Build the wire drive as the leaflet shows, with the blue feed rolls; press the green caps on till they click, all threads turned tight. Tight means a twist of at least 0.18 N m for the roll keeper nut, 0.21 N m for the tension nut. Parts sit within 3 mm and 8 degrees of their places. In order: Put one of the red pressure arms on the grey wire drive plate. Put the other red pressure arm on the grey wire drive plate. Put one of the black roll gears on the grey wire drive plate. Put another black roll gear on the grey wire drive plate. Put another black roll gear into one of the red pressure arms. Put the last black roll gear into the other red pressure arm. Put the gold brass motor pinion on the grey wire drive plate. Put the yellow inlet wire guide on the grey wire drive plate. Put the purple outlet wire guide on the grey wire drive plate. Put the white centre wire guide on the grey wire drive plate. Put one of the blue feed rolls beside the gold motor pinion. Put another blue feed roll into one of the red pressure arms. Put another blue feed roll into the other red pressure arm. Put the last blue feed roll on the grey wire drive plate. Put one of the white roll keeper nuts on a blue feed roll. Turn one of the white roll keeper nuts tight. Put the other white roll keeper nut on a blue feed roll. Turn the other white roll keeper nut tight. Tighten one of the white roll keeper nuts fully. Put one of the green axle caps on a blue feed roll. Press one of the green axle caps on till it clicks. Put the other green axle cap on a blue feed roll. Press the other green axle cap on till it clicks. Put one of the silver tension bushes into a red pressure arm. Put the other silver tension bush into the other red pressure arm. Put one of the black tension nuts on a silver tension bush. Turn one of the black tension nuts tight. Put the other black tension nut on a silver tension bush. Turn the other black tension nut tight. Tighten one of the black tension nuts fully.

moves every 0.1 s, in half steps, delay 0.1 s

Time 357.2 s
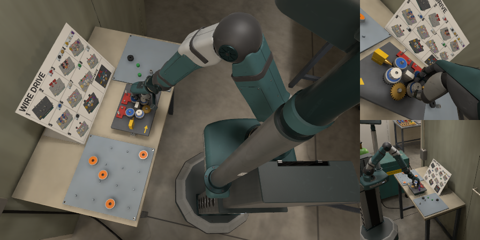C566 R472716367508600505409506540016t513531624i525561624m506563625e535587334

R502500506486526508500
R504500505486526508500
R504500505486528508500t510532486m499483492
R504502505487528510500
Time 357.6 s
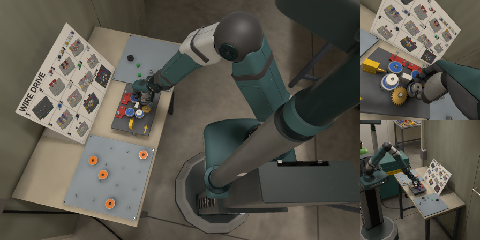C566 R472716367502600493418505557015t510531624i525560624m506564625e536587334

R505502506487526510500t513532486m499482492
R505502506487526510500
R505502503487526510500
R505504503489524512500t515532485
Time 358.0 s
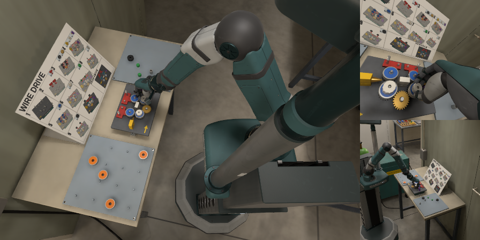C566 R472716367493599485428505570015t509531624i525560624m507564625e536587335

R505504503493516508500t516532486i497488495
hold
Rt518533486
hold
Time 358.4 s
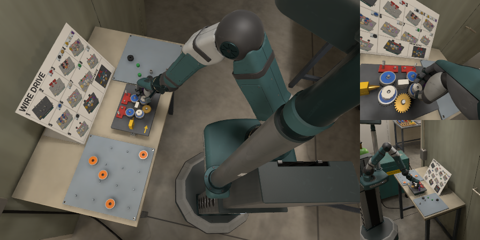C566 R472716368484597481438505578015t508532623i525560625m507564625e536587335

hold
Rt518533485i496487495
hold
hold
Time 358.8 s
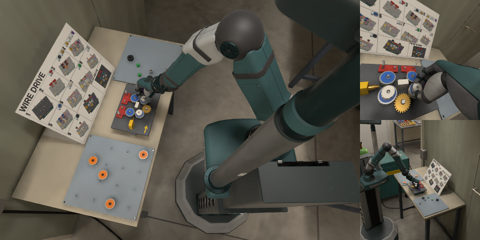C566 R472716368484597481438505578016t511531624i525561625m507564625e536587335

hold
Rt514528489i497489496m499486495
Rt505511497i499496498m500494498
Rt499499500i500501500m500501500
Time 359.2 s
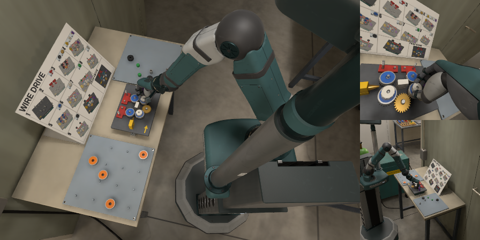C566 R472716368484597481438505578017t512531624i524561625m507563625e536587335

Rt499497500i500503500m500503500
Rt500496499i500505500m500505500
Rt503492500i500509500m500510501
R500502500499500498500t504493500m500511501
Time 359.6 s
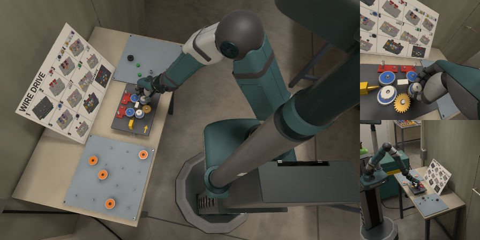C566 R472716368484597481438505579022t511527624i524565625m507565624e536587335

R500502500t503496501i500504501m499511502
Rt502500500m500500501
Ri500499500m500497500
Rm500496500
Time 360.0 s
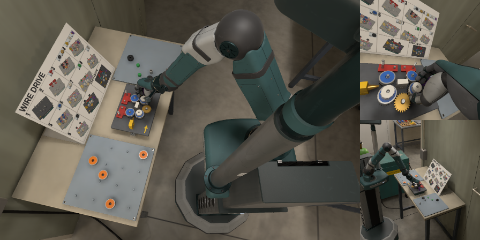C566 R472716368484597480438506579037t514521624i524572626m507575625e536587335

hold
hold
R499500498508488497500
R498500497514476492500
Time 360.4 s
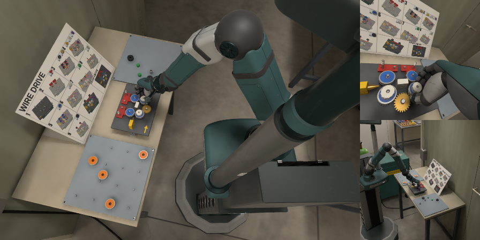C566 R472716368484597480438506579033t515522624i524571625m507571625e536587336

R498498497515472490500
R498498497515472490500
R498500497517472489500
R498500497515472490500
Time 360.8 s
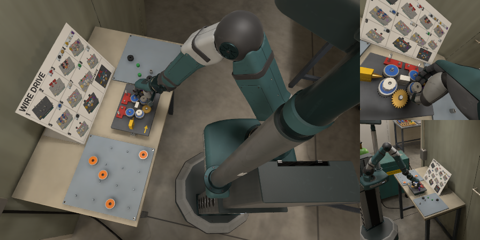C566 R472716368495599491423502563033t515522624i524571625m507571625e536587335

R498500497515472490500
R499500496515472490500
R499500496515472490500
R499500496515472490500
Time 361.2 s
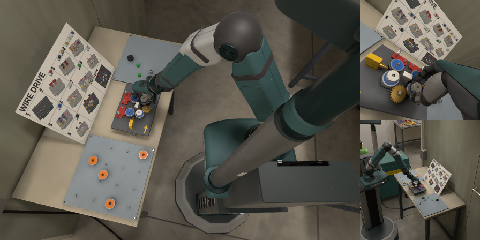C566 R472716368503600503411502546033t515522624i524571625m507571625e535587334

R499502496515472490500
R499502496515470490500
R499504496517470489500
R499504496515474490500i500501500
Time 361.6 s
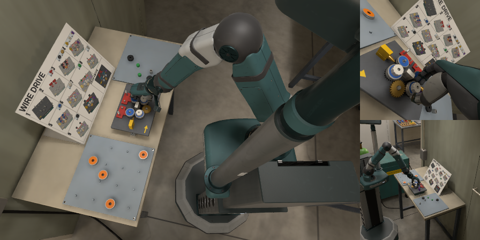C566 R472716367508598515404503528033t515522624i524570625m507571625e535587333

R502504496509484495500
hold
hold
R502506499499500498500i501501501
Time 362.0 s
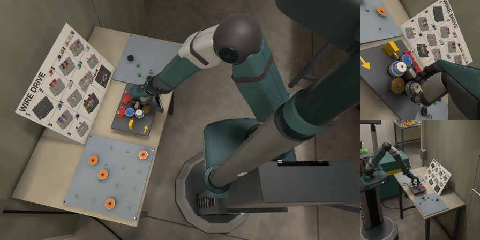C566 R472716367509597524401505516033t515522624i523570625m507571625e535586332

Rt500504500i501497500m500495500
hold
Ri501496500m500495500
R500500500t500503500i500496500m500495500
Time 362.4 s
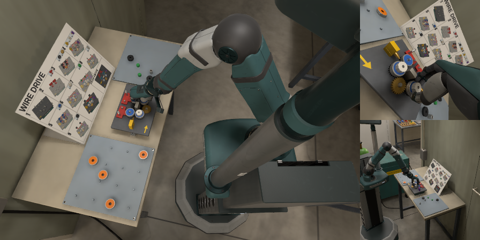C566 R472716367509597524401506516026t515526624i524567625m507566625e535587332

Rt500503500m500495500
Rt500503500i500496500m500498500
Rt500499500i500496500m500500499
Ri500495500
Ri500495500
Rt500506499i499497499m500497499
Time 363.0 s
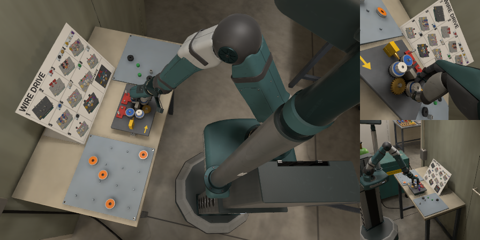C566 R471716367509597524401505516023t515526624i524564626m507564625e535587332

Rt502519495i498491497m499491497
Rt503530489i497486494m499486494
R501502502497506500500t504532487i497483493m499485493
R502502503490516500500i497481493
R502500506484522502500
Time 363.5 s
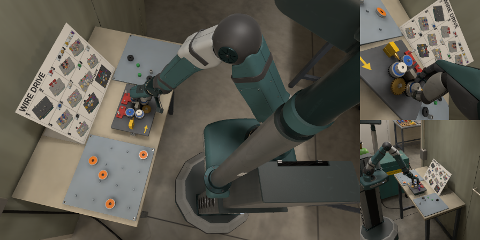C566 R471716367509597523402505517019t514529624i524564625m506562624e535587332

R502500506484524502500
R502500506485526504500i497482493m499485494
R505500506484526505500
R505500506485528507500
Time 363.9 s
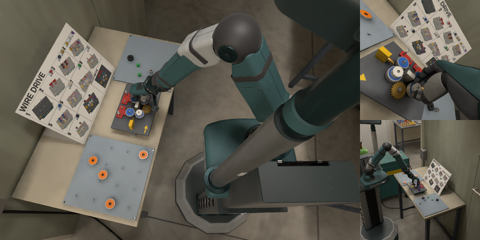C566 R471716367509599510406506534018t513529624i525562625m506562624e535587333

R503502508485528507500i497490496m500483492
R506502508485526507500
R506502508486526508500
R506502508486528508500
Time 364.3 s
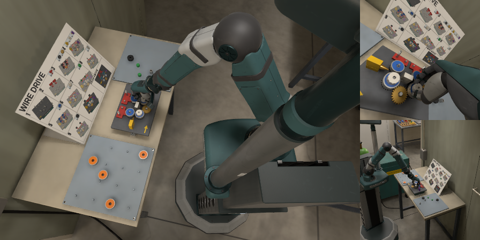C566 R471716367505600498413506549015t513530623i524558624m507564625e535587334

R506502508486528508500
R508502507487526510500t509530488m497481492
R509502508487526510500
R509502508486528511500
